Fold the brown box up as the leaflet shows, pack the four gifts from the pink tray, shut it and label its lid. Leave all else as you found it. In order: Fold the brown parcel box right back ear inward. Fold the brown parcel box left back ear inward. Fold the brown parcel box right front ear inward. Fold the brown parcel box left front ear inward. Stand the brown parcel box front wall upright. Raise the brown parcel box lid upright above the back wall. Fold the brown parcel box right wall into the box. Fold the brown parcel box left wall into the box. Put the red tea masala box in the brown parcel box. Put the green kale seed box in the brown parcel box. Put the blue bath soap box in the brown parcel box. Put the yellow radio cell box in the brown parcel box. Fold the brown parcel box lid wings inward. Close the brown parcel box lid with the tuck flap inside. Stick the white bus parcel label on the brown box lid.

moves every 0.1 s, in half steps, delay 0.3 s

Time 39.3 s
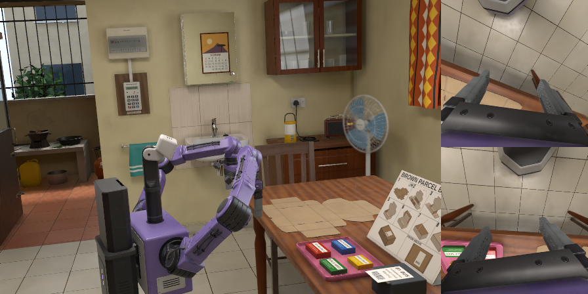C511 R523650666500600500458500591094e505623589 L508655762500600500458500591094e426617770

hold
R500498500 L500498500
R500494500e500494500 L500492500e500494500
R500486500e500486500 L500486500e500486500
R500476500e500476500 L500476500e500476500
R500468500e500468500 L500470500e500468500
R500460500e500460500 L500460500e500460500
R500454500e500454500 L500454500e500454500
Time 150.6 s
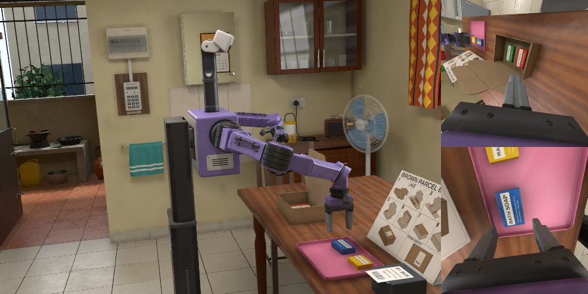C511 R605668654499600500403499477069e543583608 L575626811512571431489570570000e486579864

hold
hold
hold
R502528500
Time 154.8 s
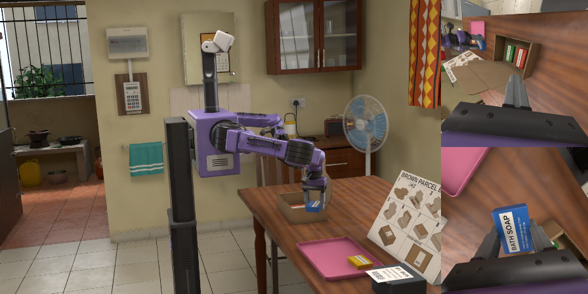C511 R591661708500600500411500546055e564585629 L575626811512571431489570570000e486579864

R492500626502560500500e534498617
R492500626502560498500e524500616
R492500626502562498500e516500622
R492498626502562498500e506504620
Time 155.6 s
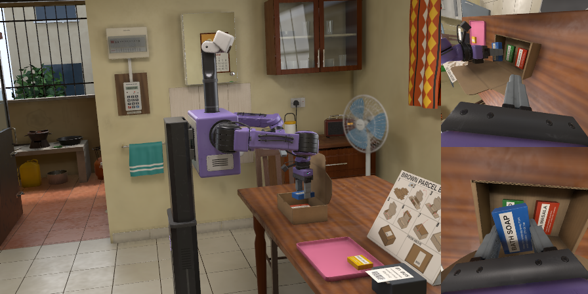C511 R587661752500600499465501594055e577585669 L575626811512571431489570570000e486579864

hold
hold
hold
hold
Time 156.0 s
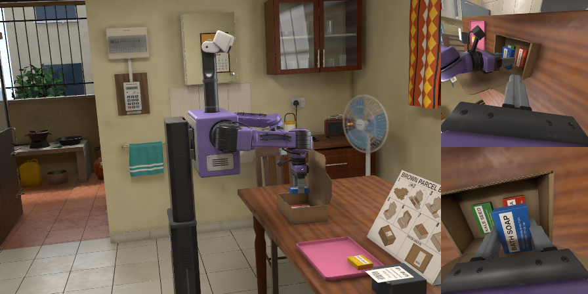C511 R585661771500600499484501599055e574586689 L575626812512571431489570570000e486579864

hold
hold
R500526502
R500554502
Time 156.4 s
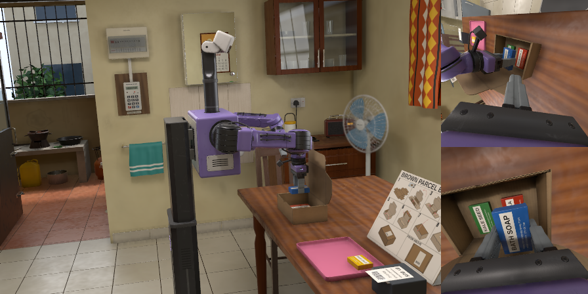C511 R586661771500600500485500599055e574586690 L575626811512571431489570570000e486579864

R500578500
R500578500e486546514
R498564500500498500500
R498544500
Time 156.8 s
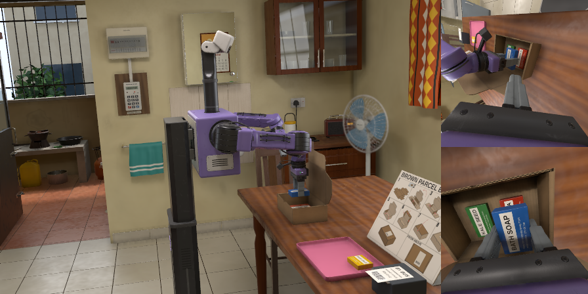C511 R586667771500600500485500599055e573588691 L575626811512571431489570570000e486579864

R500524498
R500514500
hold
R500504500500500500512
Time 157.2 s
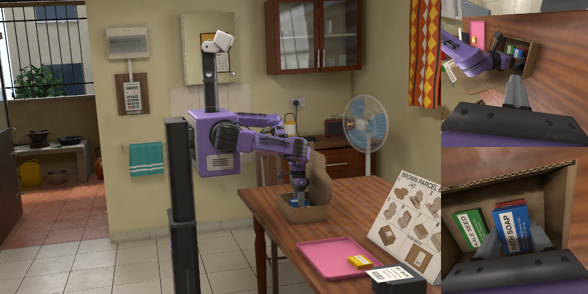C511 R586678771500600500484500599055e571594693 L575626811512571431489570570000e486579864

hold
hold
hold
R500496500
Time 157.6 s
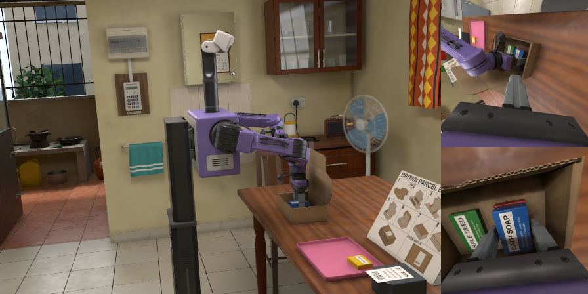C511 R586679771500600500484500599067e570595694 L575626811512571431489570570000e486579864

R500476500
R500448498e512474488
R500414490e520456476
R502396476e523446458
R505412440e527448428
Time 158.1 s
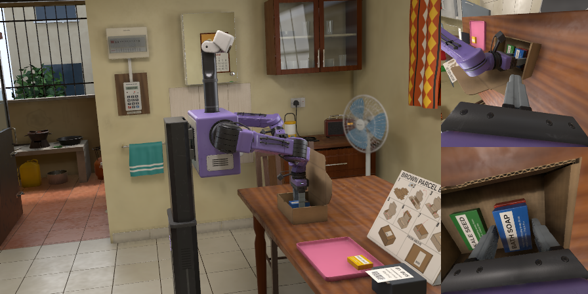C511 R586677771500600500484500599067e571595694 L575626811512571431489570570000e486579864

R508444404500498500500e526458400
R508478374498486502500e520474380
R510494364498470502500e510486372
R508500360498456502500e498498370
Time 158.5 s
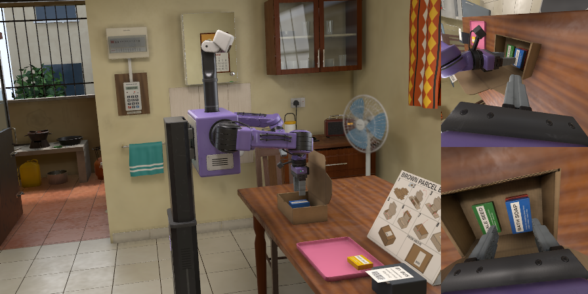C511 R586662765501600500484500599067e575586687 L575626812512571431489570570000e486579864

R508502362500450502505e486502364
R508502362500448500500e476502370
R510504362498448500500e466504375
R512506362498448500500e456506379
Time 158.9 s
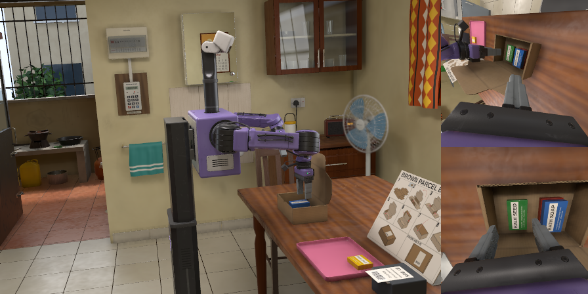C511 R588660743500600500467500594067e577583665 L575626811511571431488570570000e486579864

R512506362498448502500e448502385
R516508362498448502500e440498389
R520510364498448500500e436498401
R526512364498448500500e430502407
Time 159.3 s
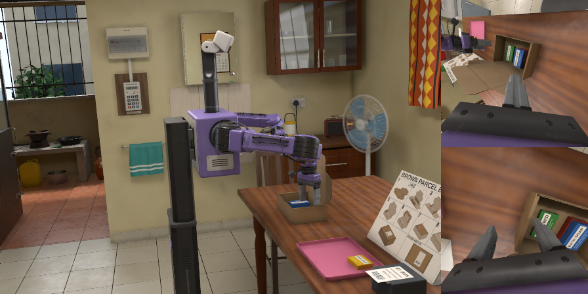C511 R589660719500600501439500580072e572584642 L575626811512571431489570570000e486579864

R530514365498448500500e431502419
R534512367498448500500
R534514369498448500500
R532512369500448500500
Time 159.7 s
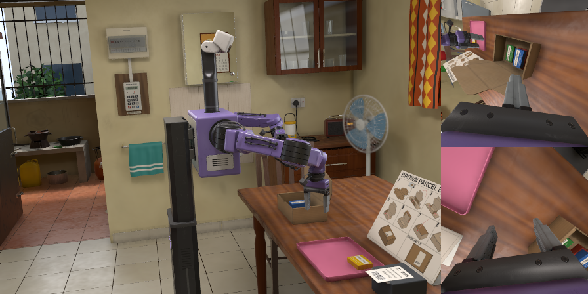C511 R593662696500600500418500557072e561584624 L575626811512571431489570570000e486579864

R532514367500448500500
R532512367500448500500
R532514369498448500500
R532512369498448500500
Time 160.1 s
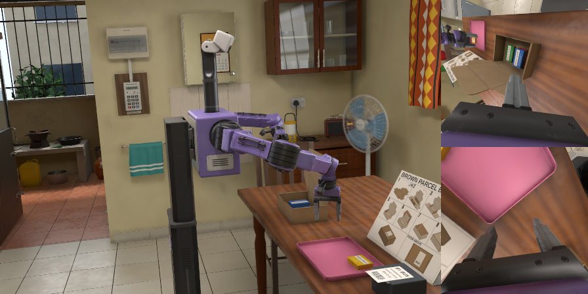C511 R599664673500600500404500529072e549583613 L575626811512571431489570570000e486579864

R534512369500448500500
R534512369500454500500e468504485
R532512369500462500500
R532514369
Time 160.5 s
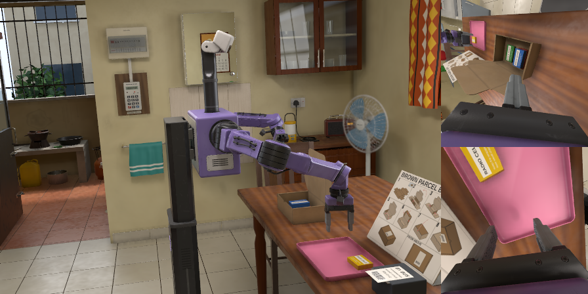C511 R604667650500600500400500498072e540581607 L575626811512571431489570570000e486579864

R530512375
R522508414
R511502456498498498500
hold
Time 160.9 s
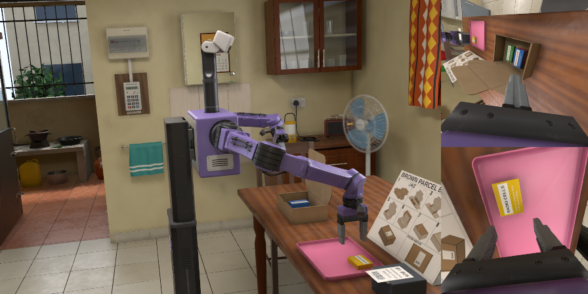C511 R610669627499600500403499478072e536582604 L575626811512571431489570570000e486579864

hold
hold
hold
hold
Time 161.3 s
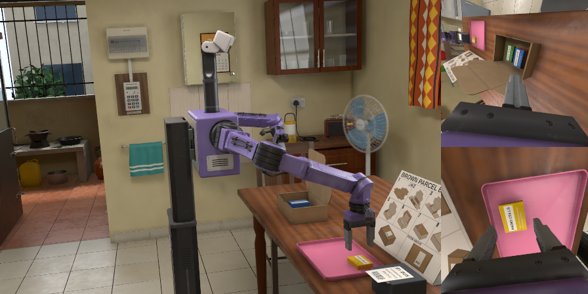C511 R612670618500600500403500477072e536582604 L575626811512571431489570570000e486579864

R502526498
R502550498
R502572496
R502572498
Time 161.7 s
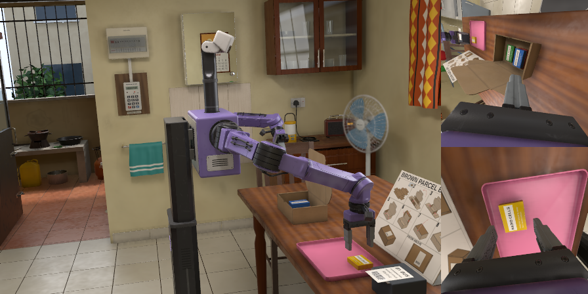C511 R612670618500600500403500477072e536582604 L575626811512571431489570570000e486579864

R502556498
R500538500
R500518500
R498510500500500500497
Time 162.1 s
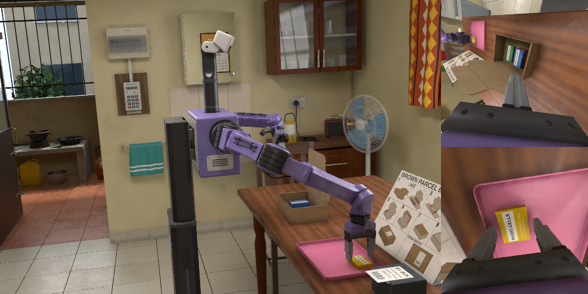C511 R613681618500600500403500477072e540585607 L575626811512571431489570570000e486579864

R500502500500500500496
R500500500500500500497
hold
R500500500500500500497
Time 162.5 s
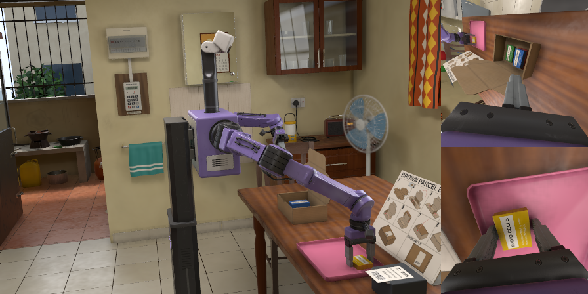C511 R613685618500600500403500477068e542586608 L575626811512571431489570570000e486579864

hold
R500500500500500500497
hold
R500500500500500500497
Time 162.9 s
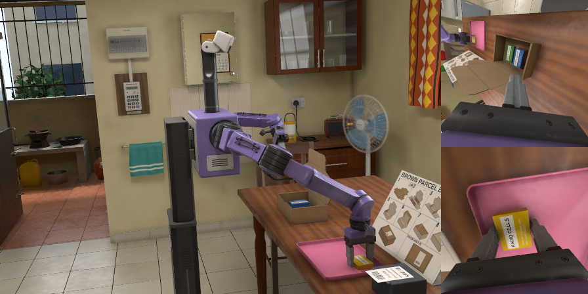C511 R613685618500600500403500477062e542586608 L575626811512571431489570570000e486579864

hold
R500500500500500500497
hold
R500496500
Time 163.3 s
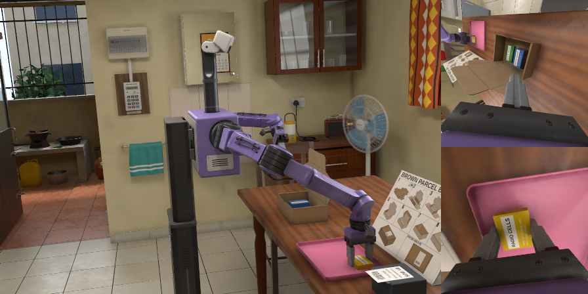C511 R613685618500600500403500477057e542586608 L575626811512571431489570570000e486579864

R500484500500500500496
R500466500500500500508
R498430508
R494402522
R485406556
R476432592500502500500
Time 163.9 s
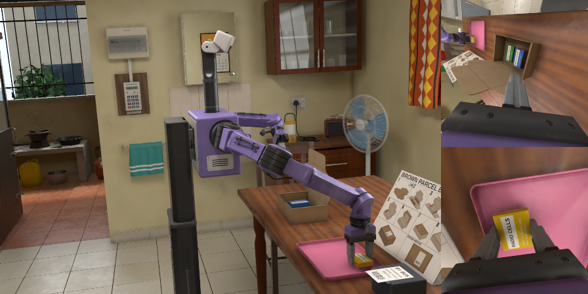C511 R613682618500600500403500477057e541585607 L575626811512571431488570570000e486579864

R468464621500512502500
R468480633500526502500e508504506
R466488635502542502500
R466490635502552500500
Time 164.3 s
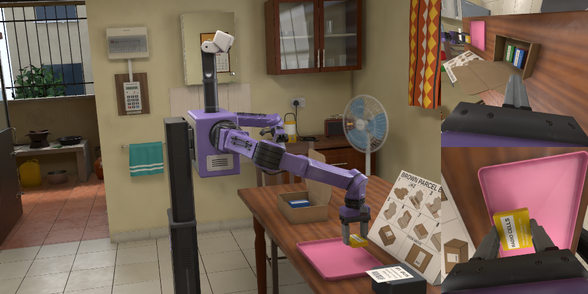C511 R610667628501600499403500477058e536581604 L575626811512571431489570570000e486579864

R464490633502558500500
R464490635500560500500
R466490633500560500500
R466490635500560500500e557512541
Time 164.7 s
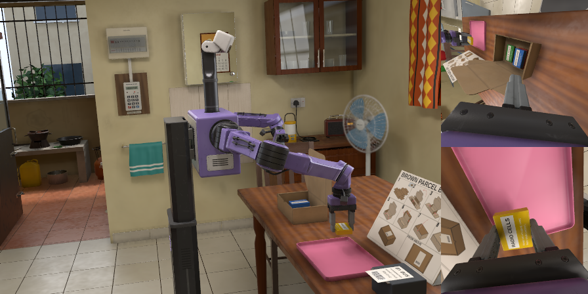C511 R604665651500600500400500502058e539582606 L575626811512571431489570570000e486579864

R466490633502560500500
R464490635502562500500
R466490633502562500500
R468490633500562500500
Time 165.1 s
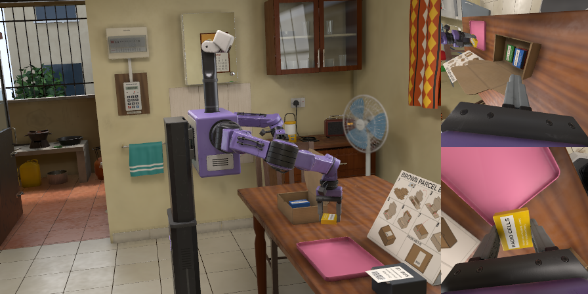C511 R599663675500600499407500537058e548582611 L575626811512571431489570570000e486579864

R472492635500560502500e572504589
R476492634500560500500e568504597
R482494636502560500500e562506605
R488496636502562498500e556500613
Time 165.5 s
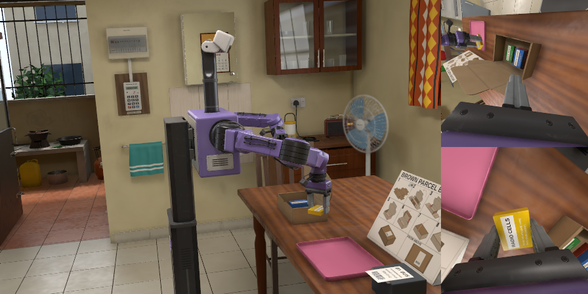C511 R593662698500600499427501568058e559583622 L575626811512571431489570570000e486579864

R494500636502562500500e548502619
R496500638502560500500e538504623
R498502638502548500500e528504628
R498500630502536500500e518504624
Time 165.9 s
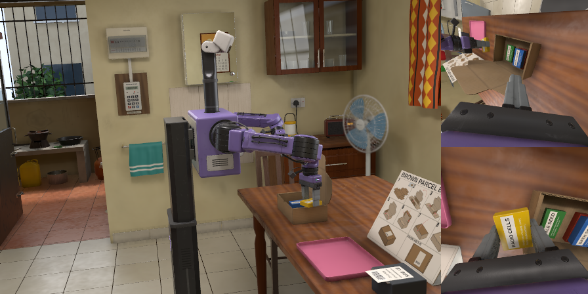C511 R590661722500600499456501590058e571584640 L575626811512571431489570570000e486579864

R500500590e507504584
R501498546
R502500510502502498500
hold
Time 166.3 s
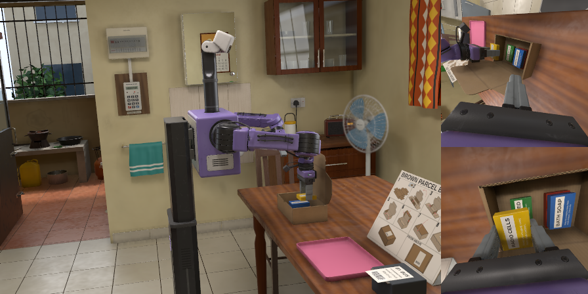C511 R589661745499600499482501598058e577584663 L575626811512571431488570570000e486579864

hold
R502530498
R500560498
R500586498e492550510
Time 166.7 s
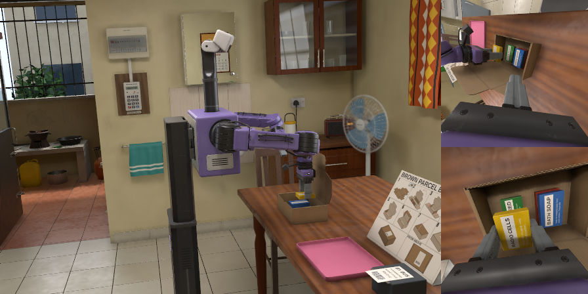C511 R589661748500600500484500599058e577585668 L575626811512571431489570570000e486579864

R500586498
R500568498
R500546498
R500526500
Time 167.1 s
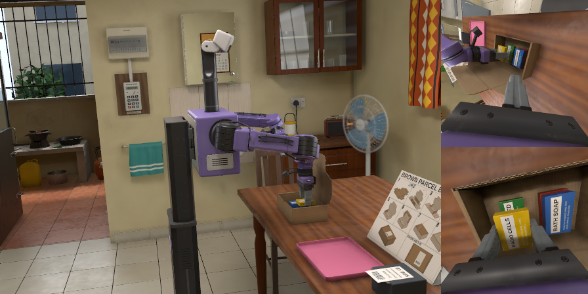C511 R589672748500600500484500599058e576588669 L575626811512571431489570570000e486579864

R498516500
hold
R500502500500500500512
hold
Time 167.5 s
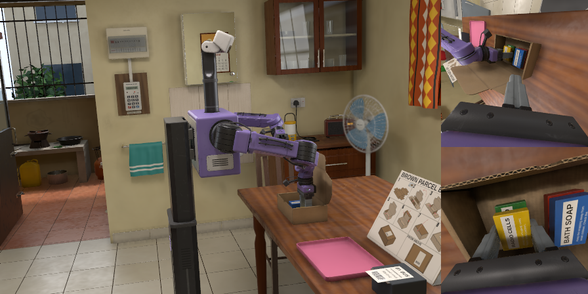C511 R589680748500600500484500599058e575594671 L575626811512571431489570570000e486579864

hold
hold
R500496500
R500476500
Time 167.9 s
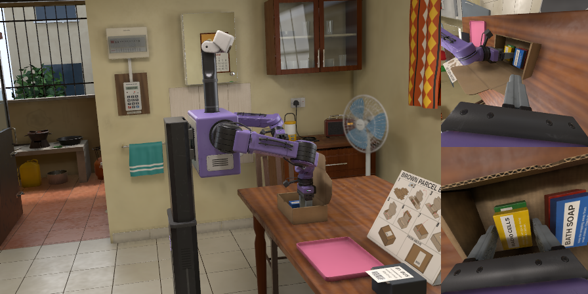C511 R589681748500600500484500599070e575595671 L575626811512571431489570570000e486579864

R500448500e506476488
R500416498502500500500e510458480
R500396492506500502500e509450464 L504494496
R499396470520500504500e501458414 L524472476
R499410444534500507500 L549444451
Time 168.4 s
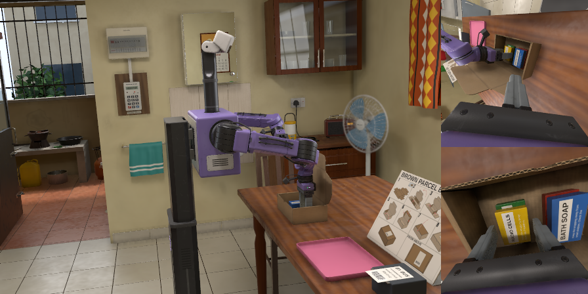C511 R589675748500600500484500599070e575592671 L575626811512571431489570570000e486579864

R499434416546502509500 L569424433500500500500e580506489
R500450398550500509500 L575418423
R502460390550500509500 L575418423
R506458392550500507500e399510338 L571422423
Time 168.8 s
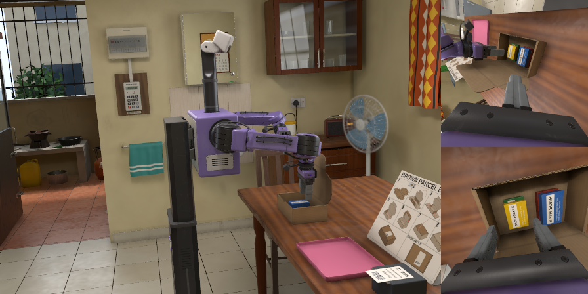C511 R589658743498599513484487598070e576585658 L580620807512571430489571570000e490579863

R516458396550500509500e394508362 L569444417498500500500
R528456397550500509500e398504390 L566470403
R540456397550500509500 L562502391
R544456405548500507500 L554522393
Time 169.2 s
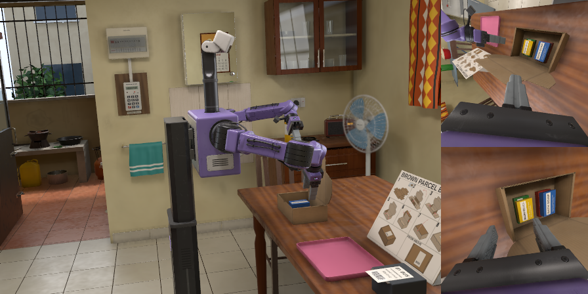C511 R590650724494590542486457589070e563586628 L593606793511571431488570570000e506579860

R535468433534502505500 L535532425500500498500
R517484468 L515534464
R504496494 L502532494e504518496
R498500504500500500500 L498528504
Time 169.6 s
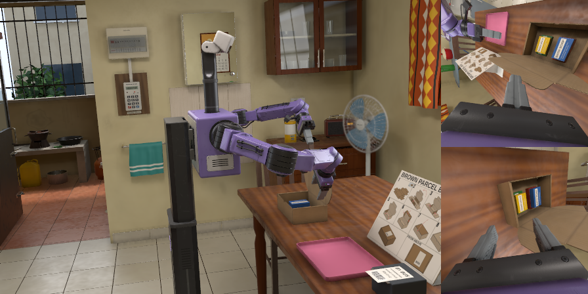C511 R596643707489574567488433573070e547586611 L603606775510571430488571570000e522579852

L498516504
hold
hold
hold
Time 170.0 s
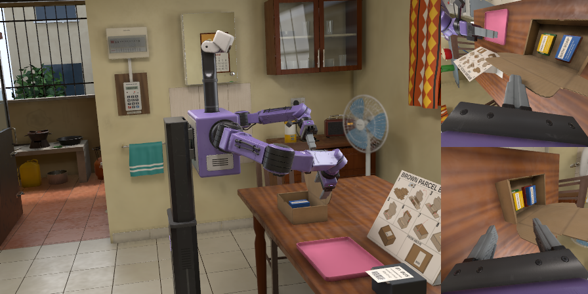C511 R597641705489571570489429570070e544585609 L604611773511571430489571570000e525581850

L500506500
hold
hold
R502500500500500500460 L490508498
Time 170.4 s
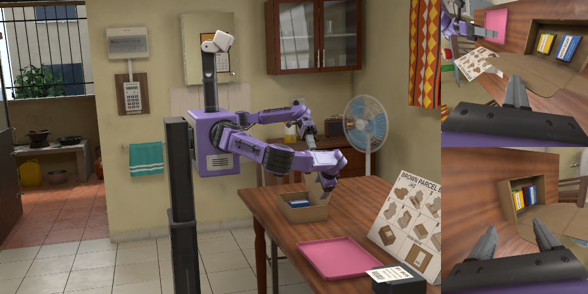C511 R597642705489571570489429570070e544585609 L604611773511571430489571570000e524582850

R502500500500500500460 L480510496
R500500500500500500460 L468514495
R500500500500500500471 L462518495
L456526493
L454536493
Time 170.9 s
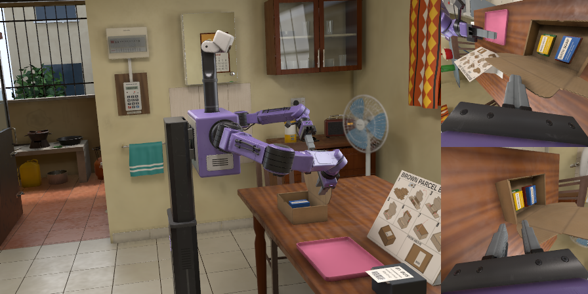C511 R597642705489571570489429570025e544585610 L602611773512570430489571570000e523582851

L454548493
L458558493e472520512
L466574495
L476582496
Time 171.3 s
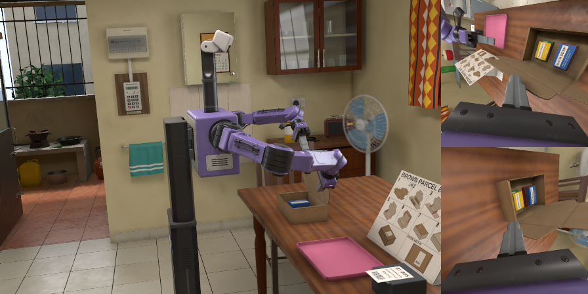C511 R597641705490571570489429570000e544585609 L594613771512570429490572569000e518582854

L486570498
L490558498
L496548500
L504542500
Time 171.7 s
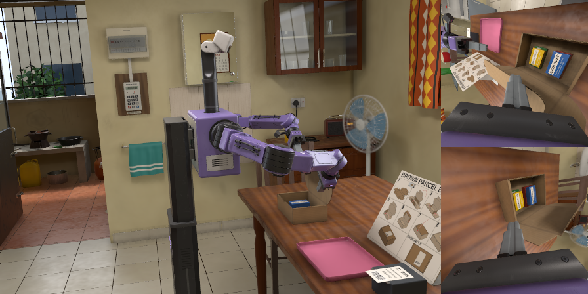C511 R598642705489571570489429570000e544586609 L589623770511570430489571569000e513585856

L508532502
R502502500 L504518500
L492500498
L476482496
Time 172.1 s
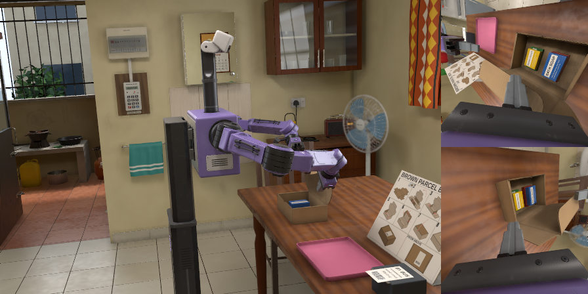C511 R597641705490571570489429570000e544585609 L588631770511570430489571570000e513587856

L456474493e470492515
L442472497e454490521
L441480533e434488525
R502500502 L449488577
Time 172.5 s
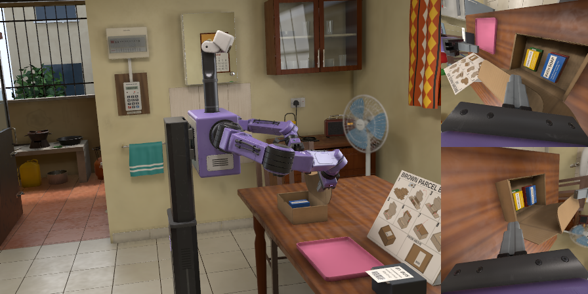C511 R597642705489571570489429570000e544585609 L586630770511571430489571570000e512587857

R516500508 L462500613
R532500517 L472512625
R546500521 L486520626
R548502523e537518531 L500528622
